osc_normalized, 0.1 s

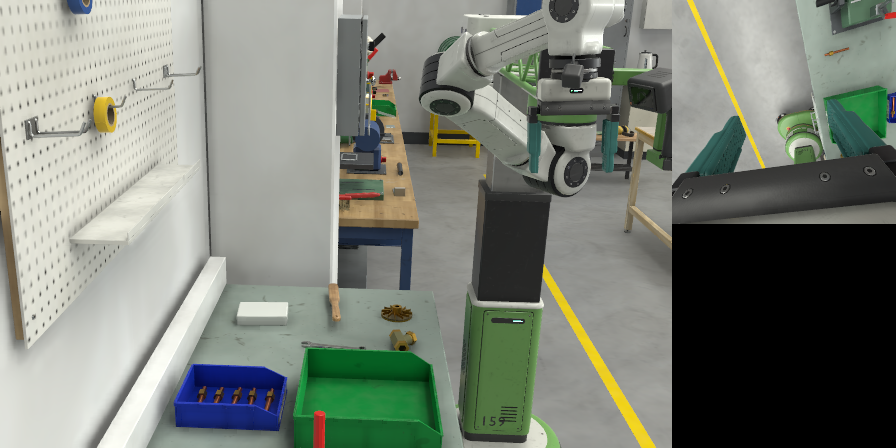R 813 -100 1515, 7 5 -100, -8 -99 -6, 94. Camera 1922 -398 1762, -95 -4 -30, -5 100 2

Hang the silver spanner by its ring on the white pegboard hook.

[-0.038, -0.108, -0.054, 0.007, -0.004, -0.168, -0.15]
